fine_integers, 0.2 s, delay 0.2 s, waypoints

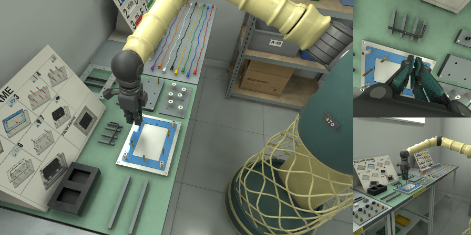R 772 -274 934, 0 0 -100, -54 -84 0, 5. Base. Camera 843 234 1568, -26 -57 -77, -94 34 6
77231,-27355,93435,-30126,8883,84,465,0,0,0

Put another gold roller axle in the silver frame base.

77231,-27355,93035,-30131,8822,-51,2,26,1,-4
